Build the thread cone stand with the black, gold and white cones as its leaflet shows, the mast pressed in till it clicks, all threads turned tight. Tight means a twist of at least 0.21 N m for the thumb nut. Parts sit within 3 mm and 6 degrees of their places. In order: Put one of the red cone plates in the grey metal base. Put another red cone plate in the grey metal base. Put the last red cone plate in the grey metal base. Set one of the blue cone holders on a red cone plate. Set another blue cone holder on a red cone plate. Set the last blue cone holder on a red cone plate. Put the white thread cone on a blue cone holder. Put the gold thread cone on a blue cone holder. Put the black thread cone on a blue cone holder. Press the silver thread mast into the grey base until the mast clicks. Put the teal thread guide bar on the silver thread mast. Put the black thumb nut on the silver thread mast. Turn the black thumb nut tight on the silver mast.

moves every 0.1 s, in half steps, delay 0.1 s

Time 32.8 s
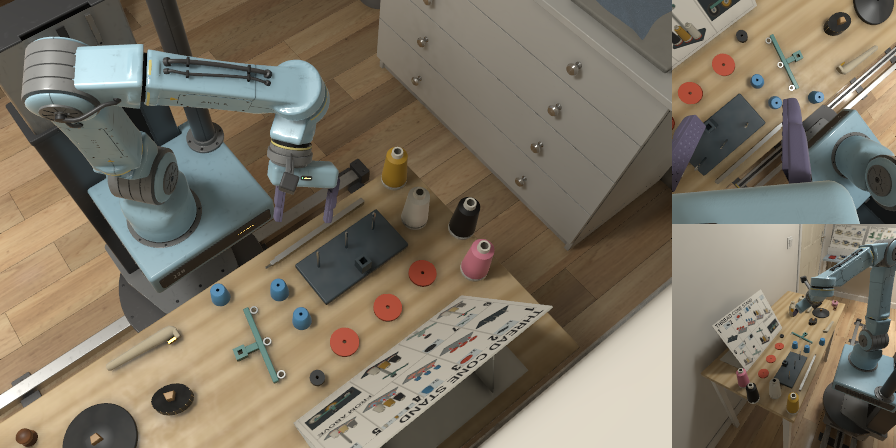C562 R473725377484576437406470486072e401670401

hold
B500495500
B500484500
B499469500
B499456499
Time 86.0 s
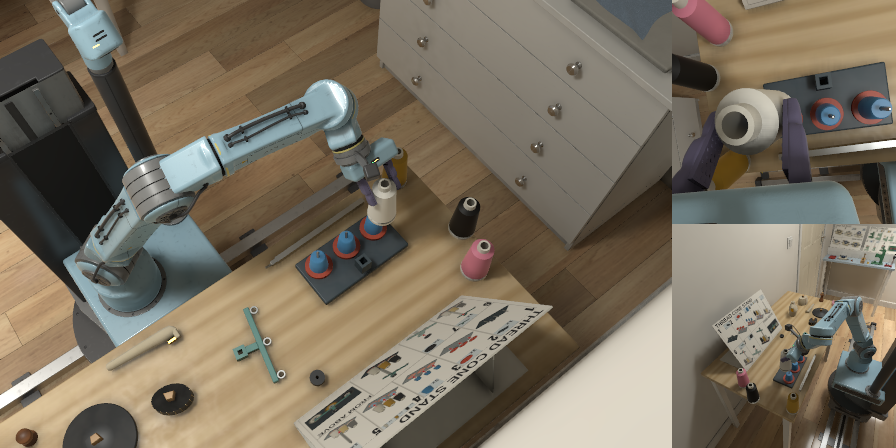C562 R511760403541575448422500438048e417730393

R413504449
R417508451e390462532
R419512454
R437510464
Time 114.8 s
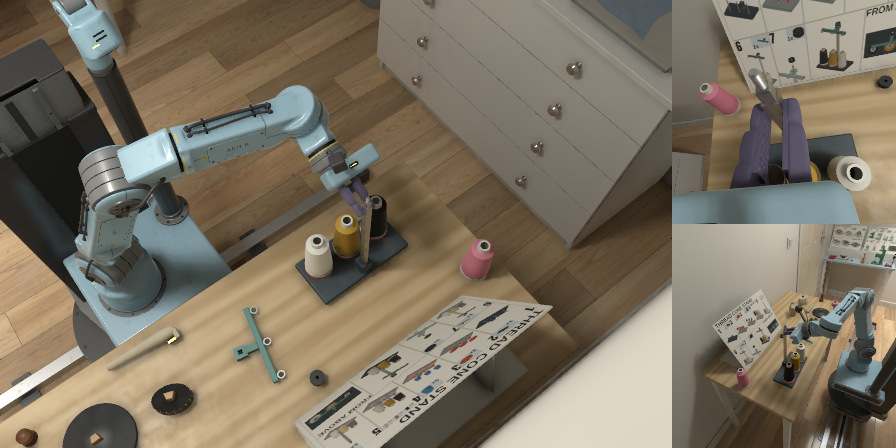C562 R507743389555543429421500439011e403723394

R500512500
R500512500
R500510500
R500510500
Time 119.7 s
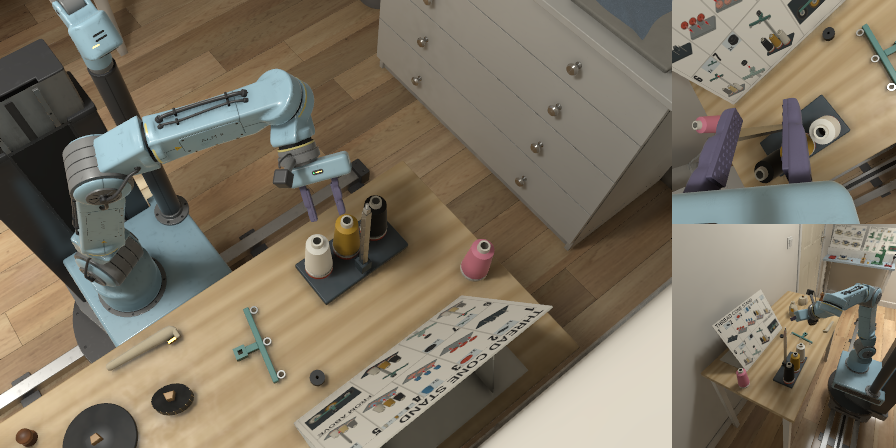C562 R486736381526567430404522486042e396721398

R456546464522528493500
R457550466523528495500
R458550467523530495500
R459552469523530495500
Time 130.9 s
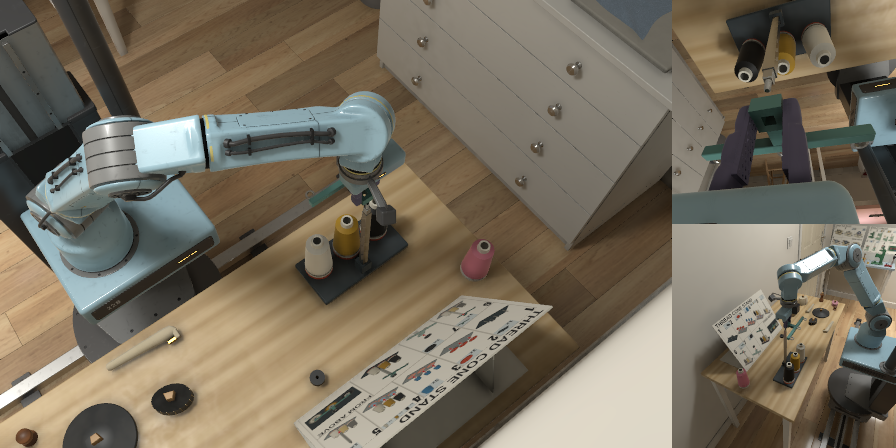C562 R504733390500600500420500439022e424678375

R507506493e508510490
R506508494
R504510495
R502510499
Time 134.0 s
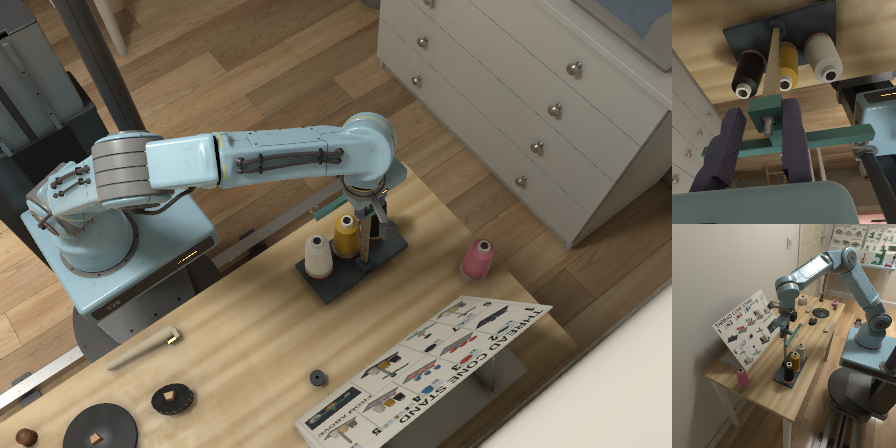C562 R506743389500600500420500439033e426681372

R499470498
R495460489500512500500
R490462473500532500500
R486484459500548500500
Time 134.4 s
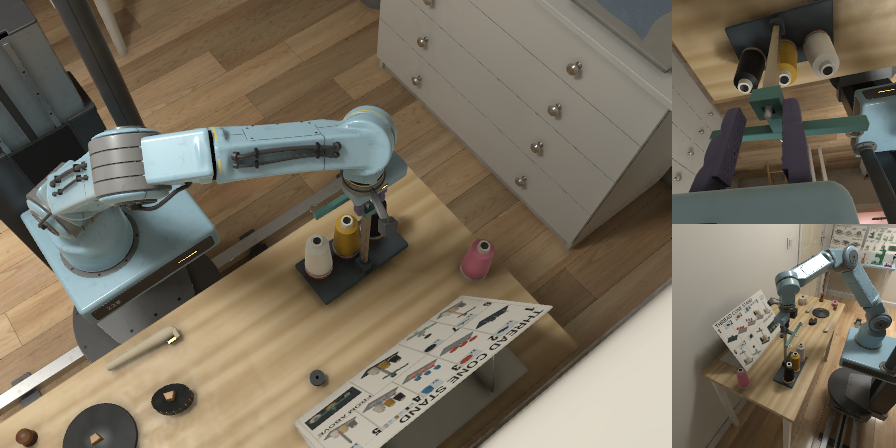C562 R505737388500600500418500442033e425680373

R483516451500560500517
R484538449500564500500
R481544448500566500500
R482544452500564500500
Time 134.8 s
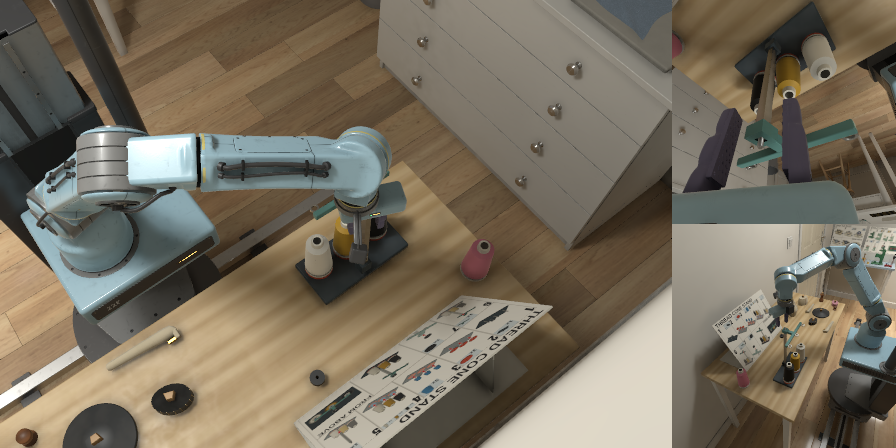C562 R502739378500600500402500482042e421678371

R484548453500564500500
R486548455499564498500
R486550455499564498500
R484552456500566500500
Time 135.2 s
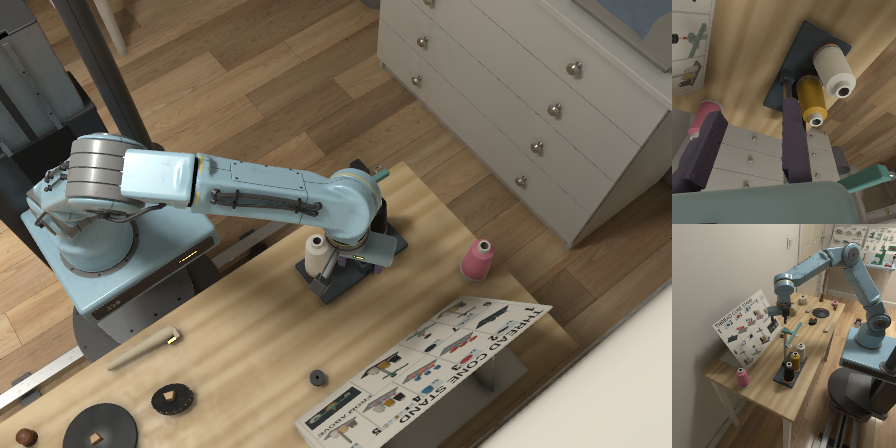C562 R498750367500600500405500531050e419678368

R487552456500566500500
R486550459500564500500
R486552459500564500500
R486556459500566500500e508514483
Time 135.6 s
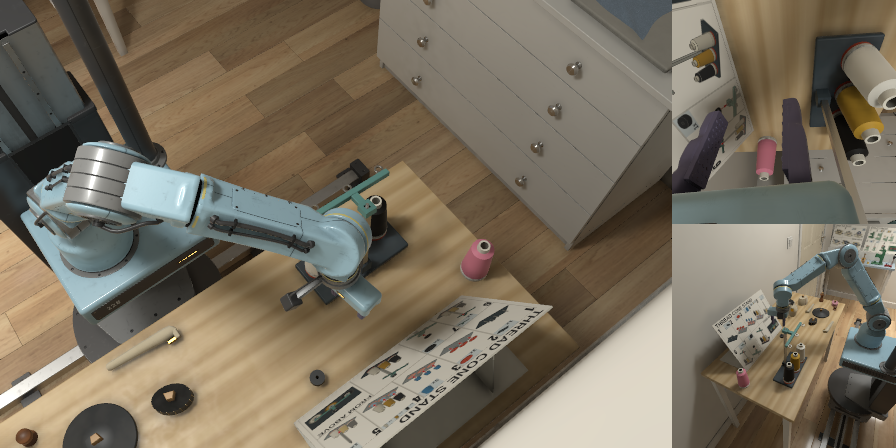C562 R495761358500600500432500573050e420680365

R488556463498564501500e510516482
R488556463498566501500
R489556464499566498500
R487558465499566498500
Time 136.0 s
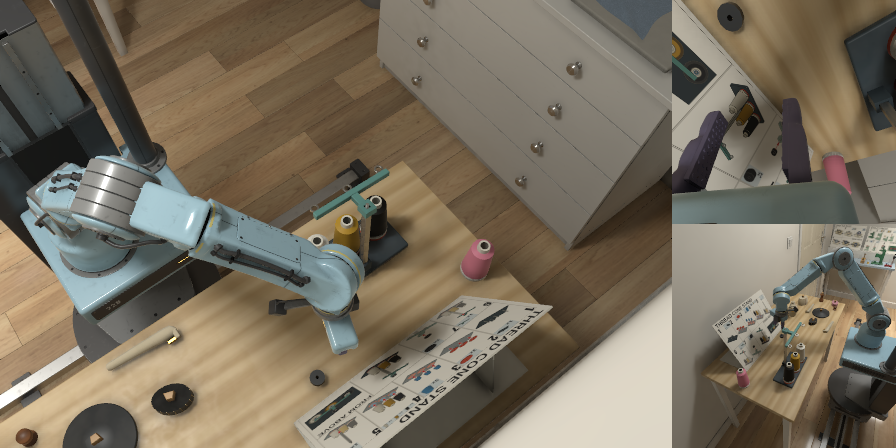C562 R493774349499600500475500597050e422683362

R487560465500564500500
R490558469500562500500
R489556471500562500500
R491550478500552500500
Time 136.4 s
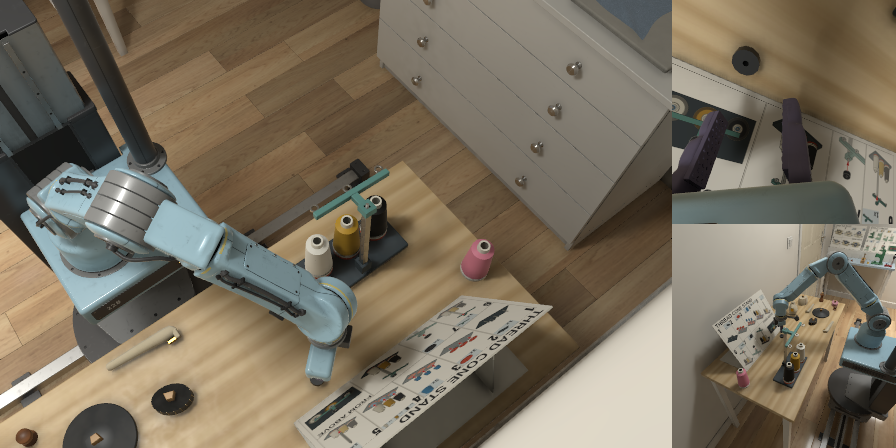C562 R490787341500600500524500597050e426688359

R495536484500538500500
R497520492497522499500
R500508496497508499500
R501500497500502500500
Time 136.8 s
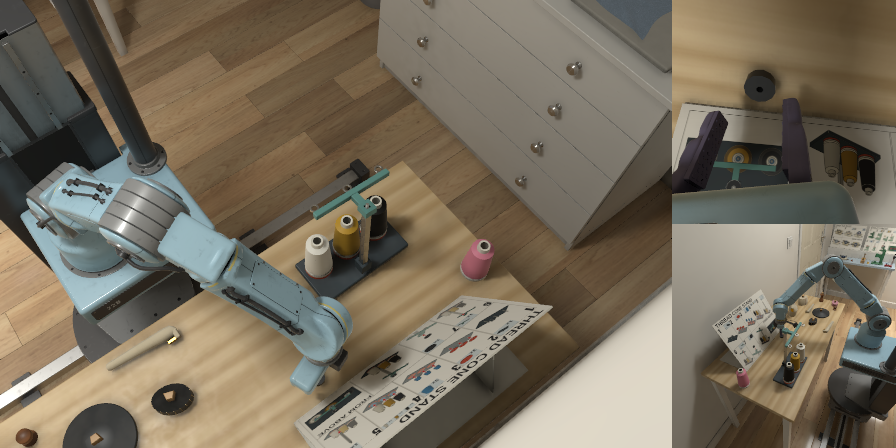C562 R489795338500600500553500585050e429691359

R499500498
hold
R498510501
R496528498
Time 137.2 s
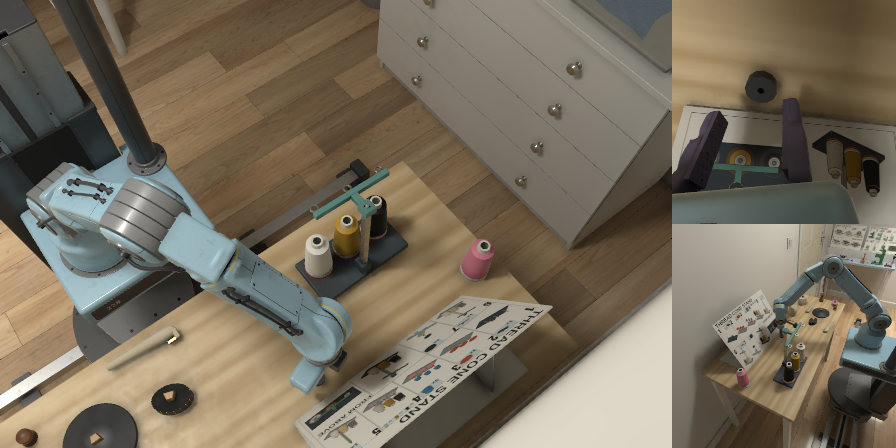C562 R488795338500600500554500584050e430692358

R496538498
R498536497
R498528497
R495522496
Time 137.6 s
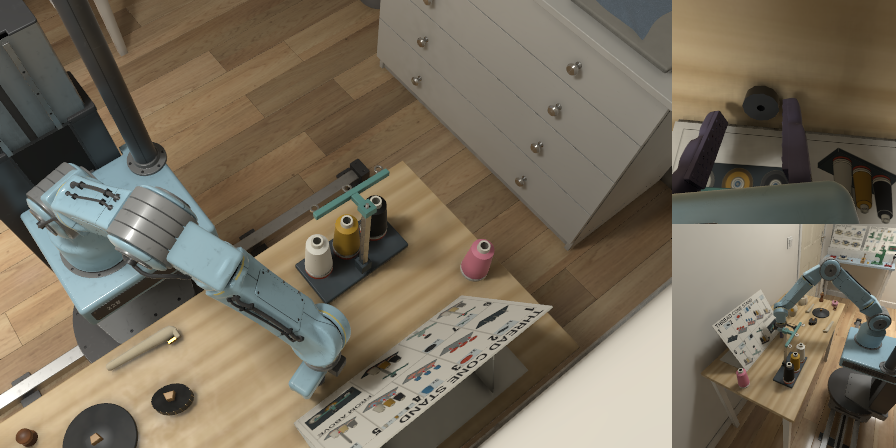C562 R488802337500600500553500585050e432695357

R496512498
hold
hold
R500500500500500500460
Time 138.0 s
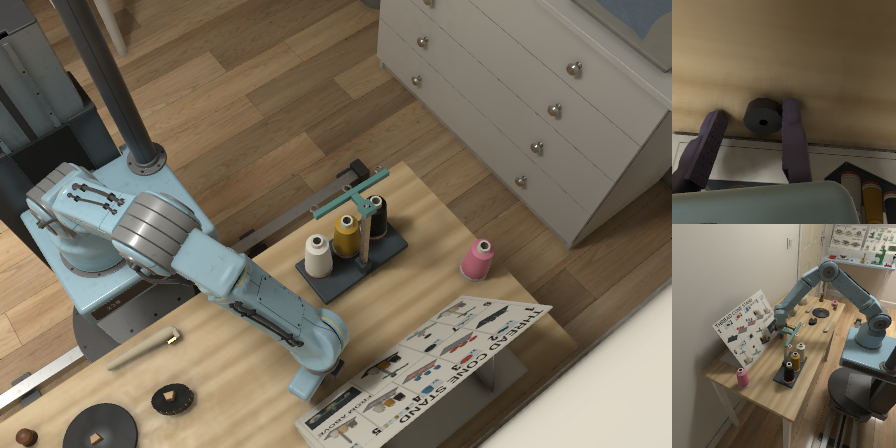C562 R487805336500600500554500584050e433696356

R500500500500500500460
R500500500500500500460
R500500500500500500464
hold
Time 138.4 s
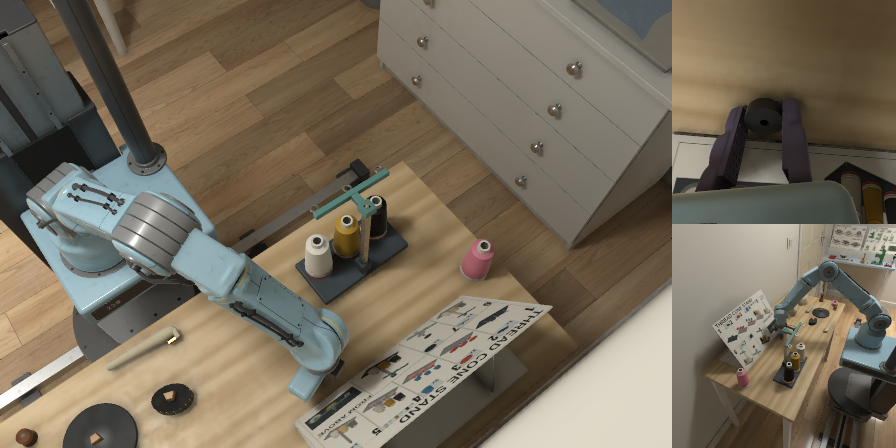C562 R487805336500600500554500584029e433696356

hold
R500494500500498500500
R500476500500496500500
R501456502500494500500
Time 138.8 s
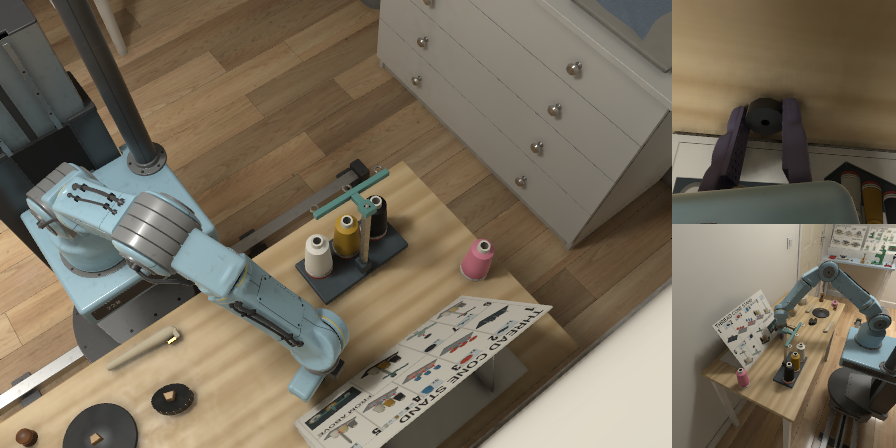C562 R487805336500600500553500585028e432696356

R502436503500486500500
R502430506500478500500
R503440508500472500500
R504456510500466500500
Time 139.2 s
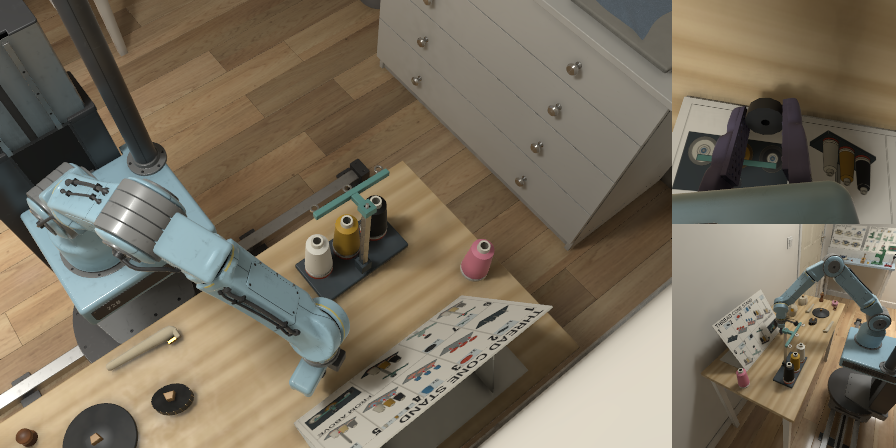C562 R487792337500600500544500590028e427690358

R503464508500464500500
R503466508500464500500
R505470508501464502500
R504470510501464502500
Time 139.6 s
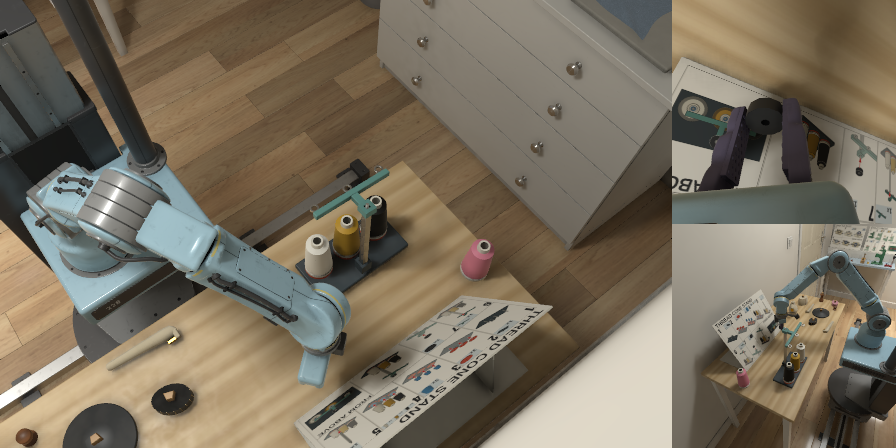C562 R488783339500600500518500598028e423686359

R502468511500464500500
R505468511500464500500
R506470513500462500500
R506470513502462499500
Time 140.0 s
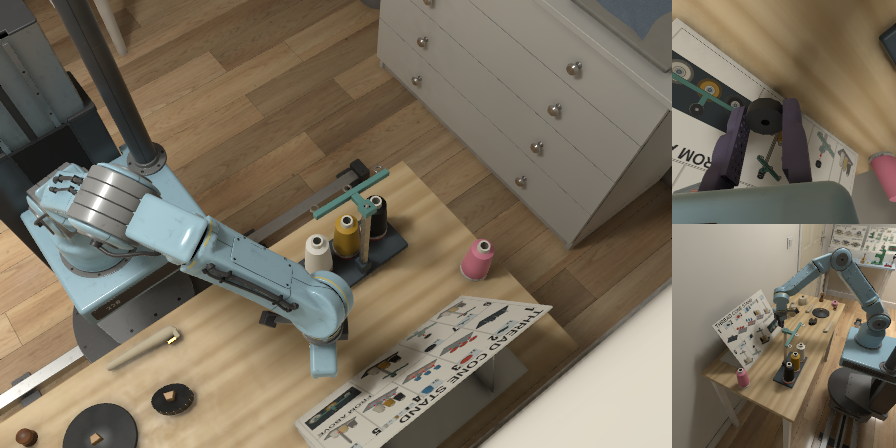C562 R489776341500600500490500600028e421684360

R504468514500464500500
R504470514500466500500
R505470516500464500500
R504472514500464500500
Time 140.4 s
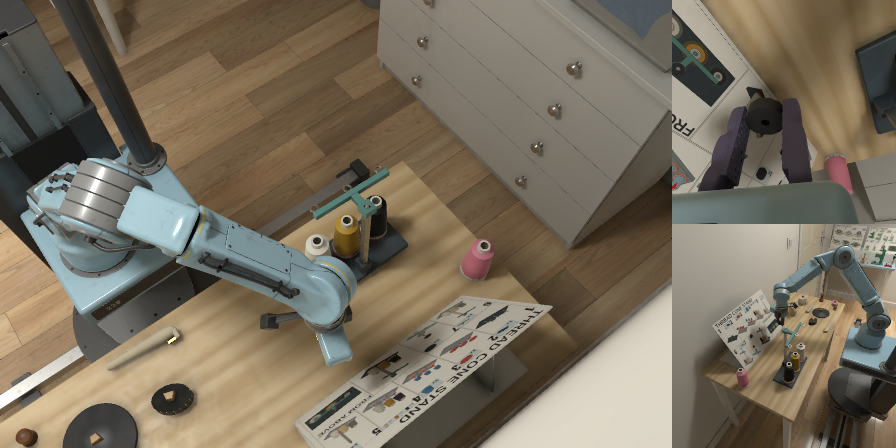C562 R490769345500600500463500593028e419682361

R505472516500464500500
R505472516500464500500
R506472517501464502500
R506472517501464502500
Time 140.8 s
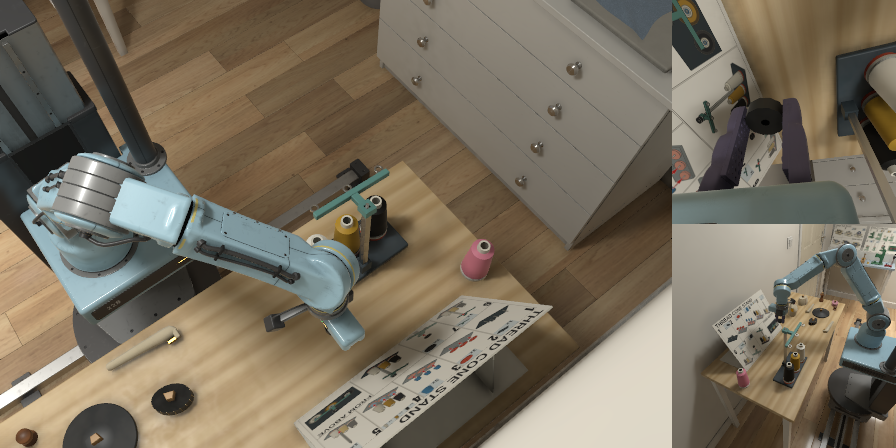C562 R491763348500600500438500579028e417680362

R508472516500464500500
R506474517500464500500
R506474520500464500500
R507474519500464500500
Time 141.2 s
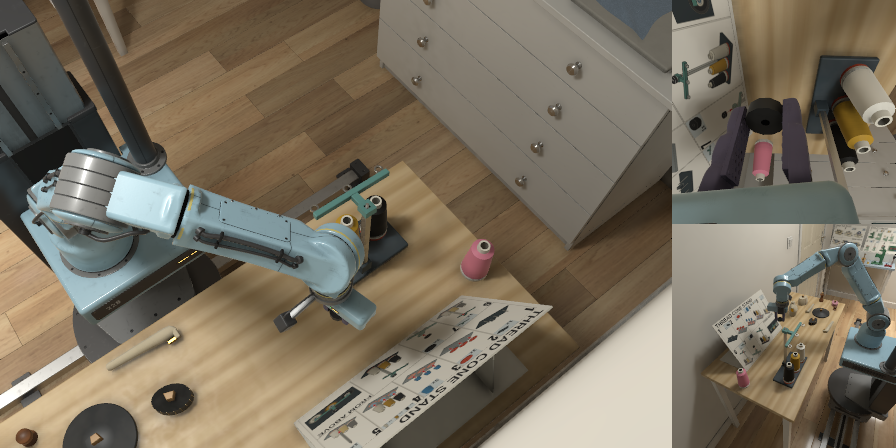C562 R493757352500600500419500559028e416679363

R507472519502462499500
R507474519502462499500e496500498
R507474522500464500500e499500498
R508476521501464502500
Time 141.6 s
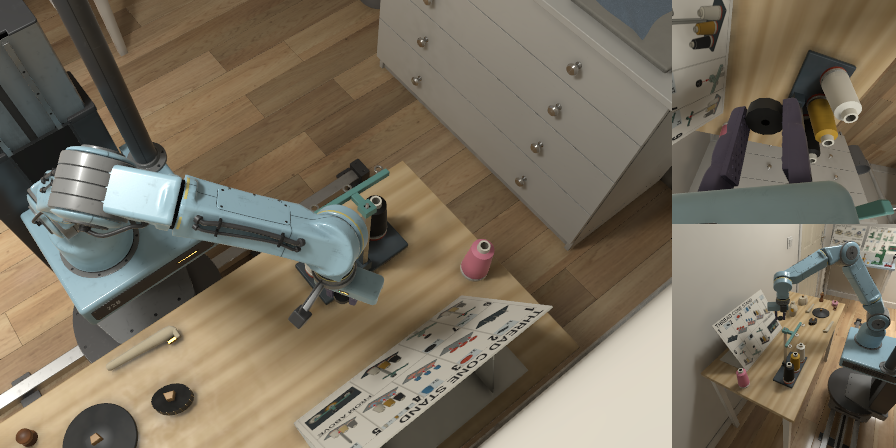C562 R494751356500600500406500533028e415678363

R509476522500464500500
R507478522500464500500
R508476523500464500500
R509476522500464500500
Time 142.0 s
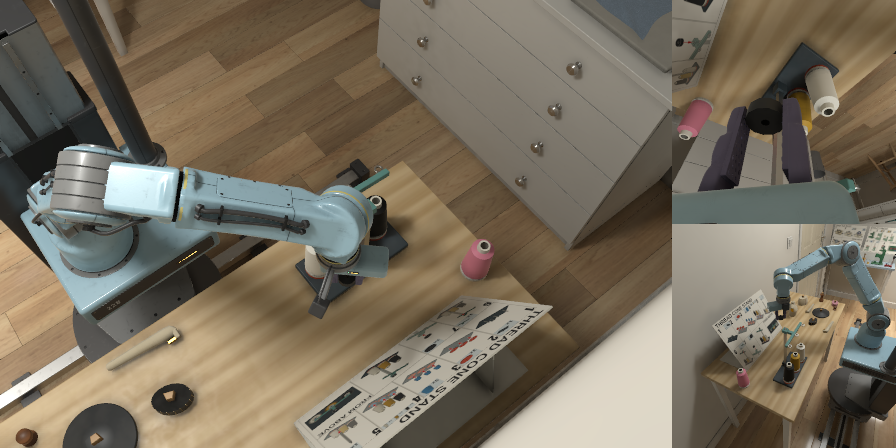C562 R496746361500600500400500506028e416678364

R508478523500464500500
R508478523500464500500
R508478523500464500500
R509480525501464502500
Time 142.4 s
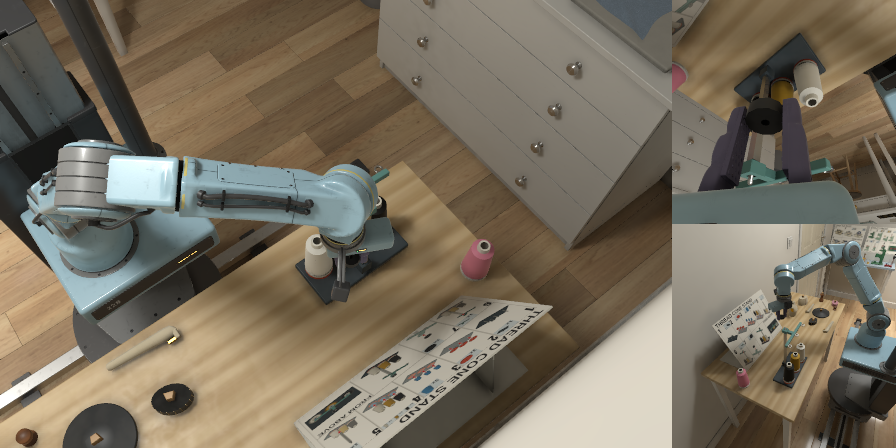C562 R498740366500600500402500478028e416678366

R510480527501464502500
R511482524500464500500
R510482527500464500500
R513480535500466500500
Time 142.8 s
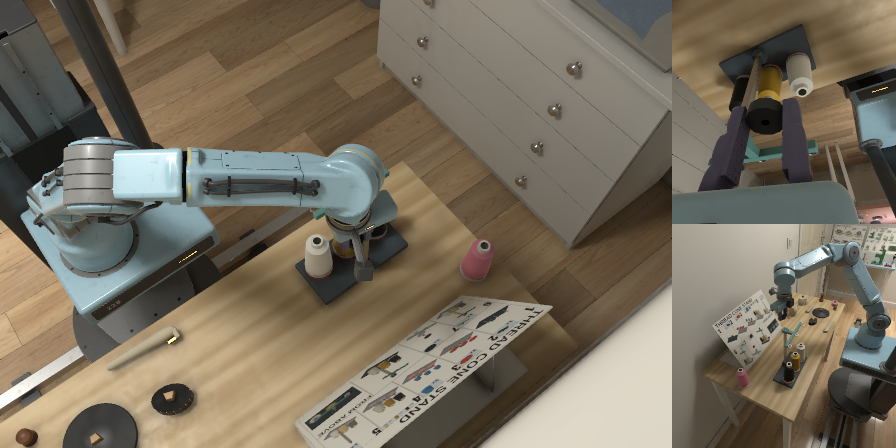C562 R500736372500600500413500451028e418678367

R519478552500474500500
R523480566500484500500
R520498558500492500500
R514512541500496500500
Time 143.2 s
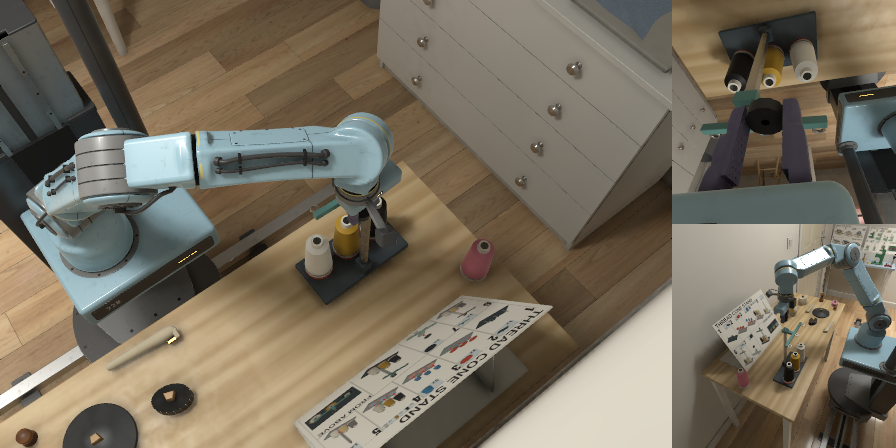C562 R503731383500600500424500435028e422679372

R507512519500498500500
R502504506
hold
hold
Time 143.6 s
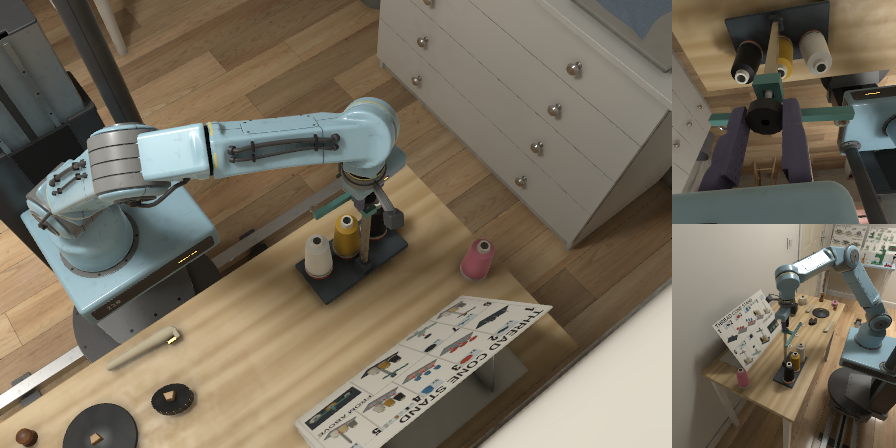C562 R505733388500600500426500433028e425680374

hold
hold
R499500498
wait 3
R500502500
R502506499
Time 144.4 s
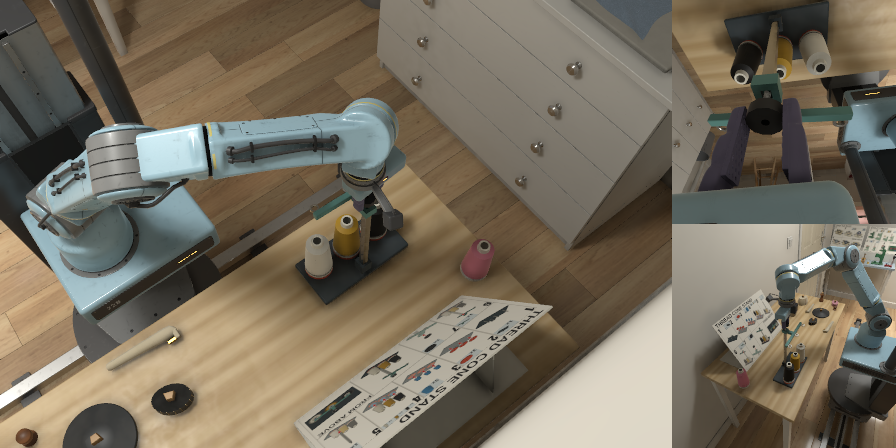C562 R505733388500600500426500433028e425680373

R503508498
R502510499
R500510500
R500510500
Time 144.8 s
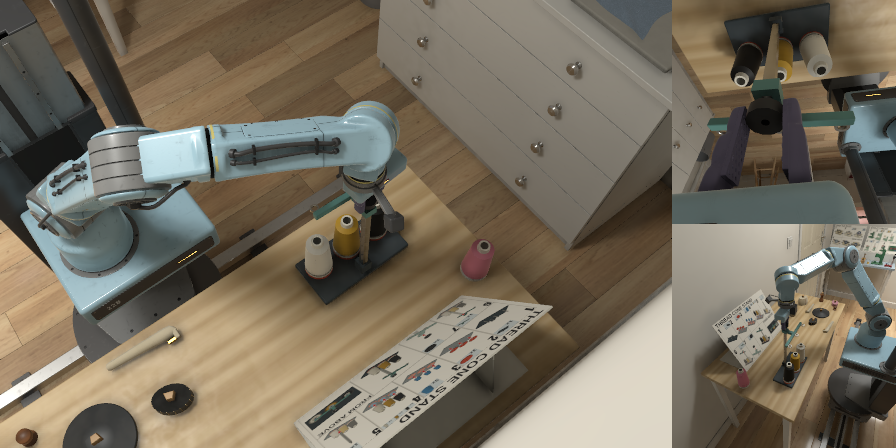C562 R505735388500600500426500433028e425680373

R500512500
R500512500
R500508500
hold
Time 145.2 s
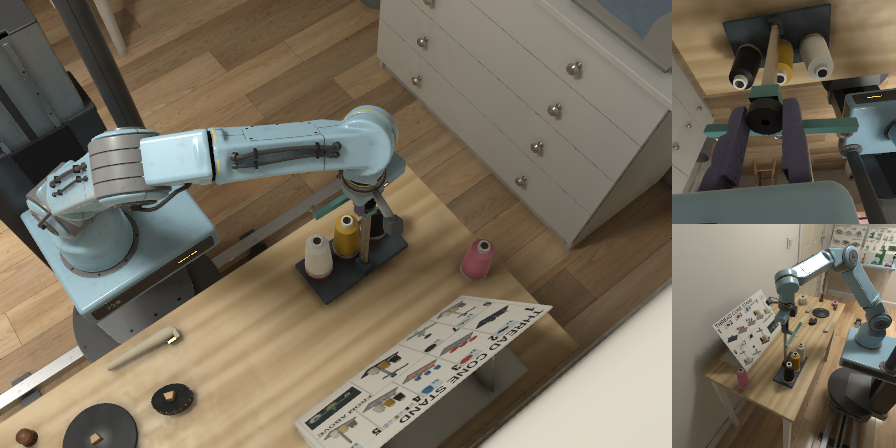C562 R505737388500600500426500433028e425680372

hold
R498500501500524500500
R496500505500552500500
R495500508500574500500e496494509
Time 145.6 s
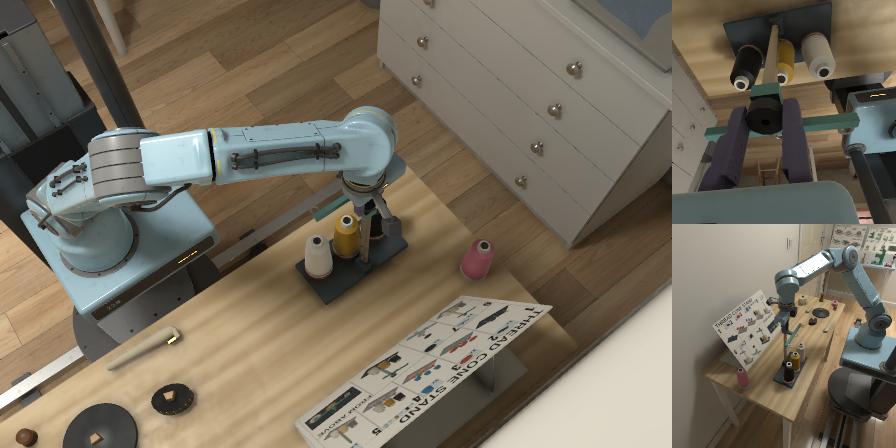C562 R505738388500600500421500439028e425680373

R496500509500590500500
R498500511500596500500
R500500512500598500500
R502500511500600500500
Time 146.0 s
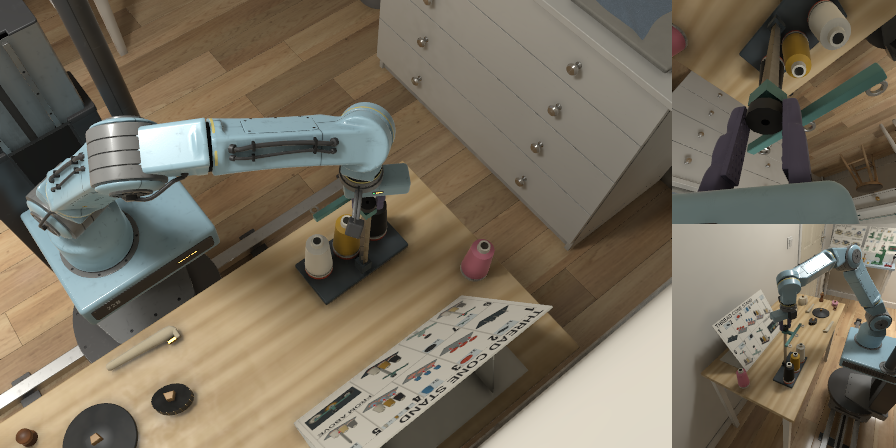C562 R504738390500600500400500499028e424678376

R506500510499604498500
R508500509499602498500
R510500508500602500500
R510500505500602500500
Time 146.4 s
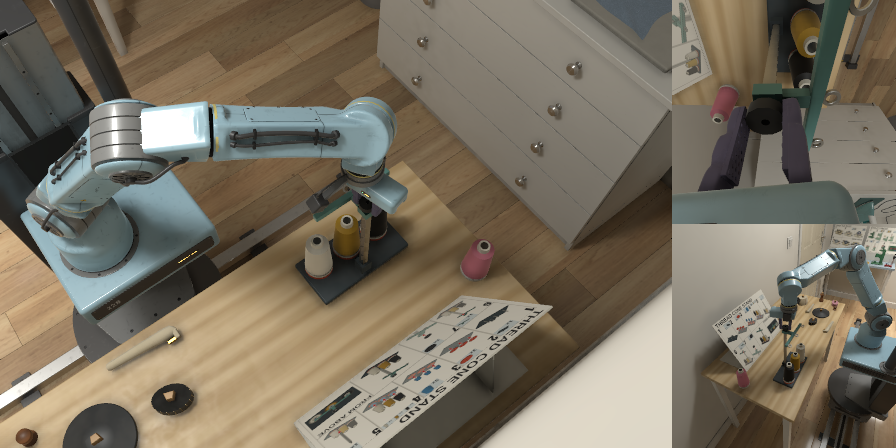C562 R505738393500600501428500569028e425677382

R512500504497604499500
R513500501497604499500
R513500499500608500500
R513500494498608501500
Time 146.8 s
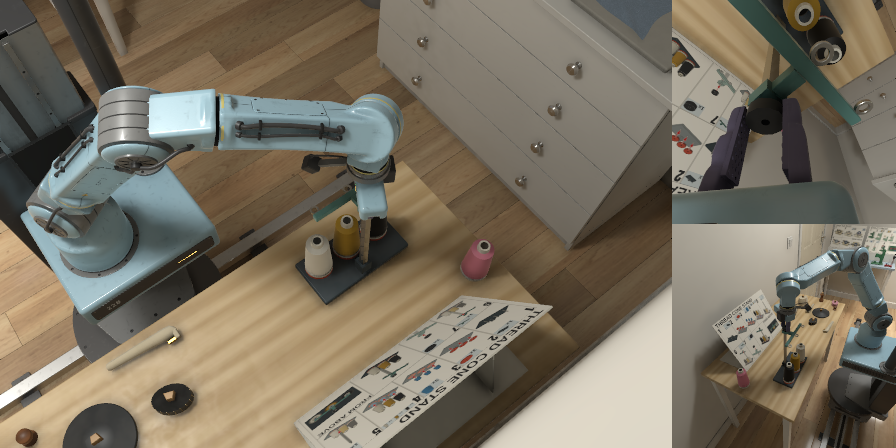C562 R508738394500600501498499600028e427677387

R512500493498606501500e512506511
R511500491498606501500
R510500489498608501500
R506500487498606501500
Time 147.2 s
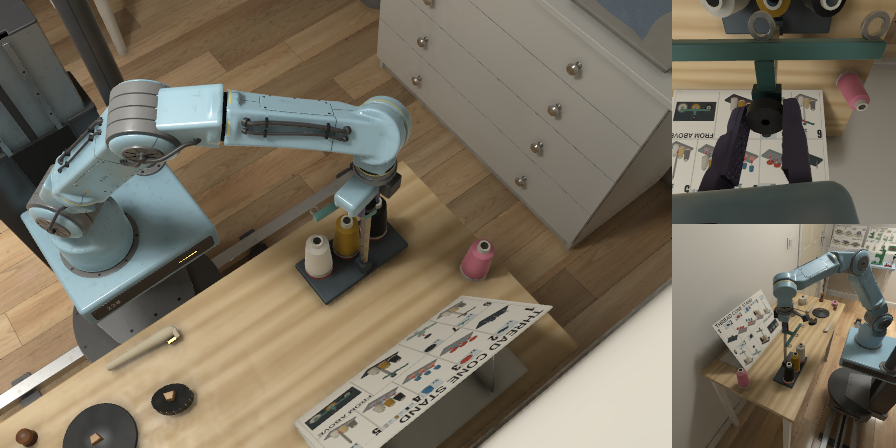C562 R510738393500600501572499569028e429678390

R505500485498604501500
R502500485498606501500
R498500485498606501500
R496500486500606500500
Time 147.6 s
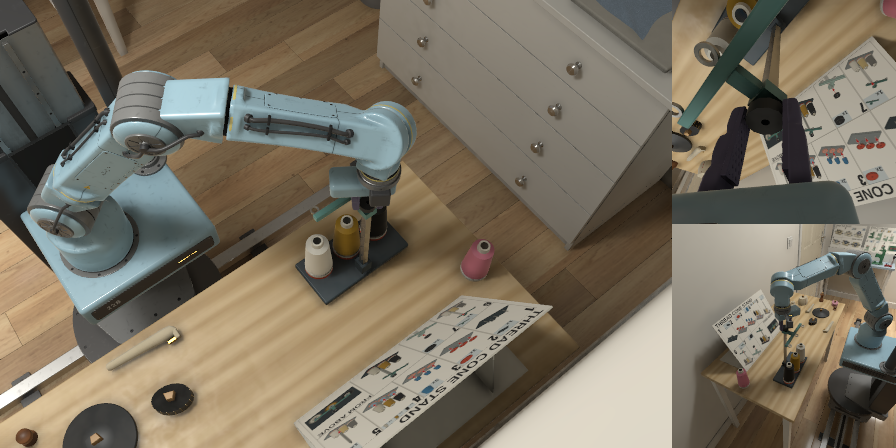C562 R512738390500600500600500496028e430678394

R493500485500608500500
R491500489500606500500
R489500490500606500500
R489500493500598500500
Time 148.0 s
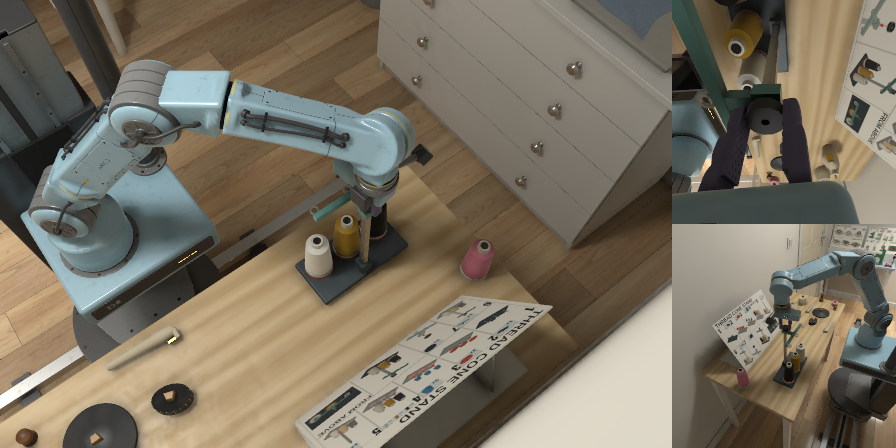C562 R510738388501600500565500424028e430677398

R490500495500580500500
R493500497500556500510
R496500498500526500509
hold
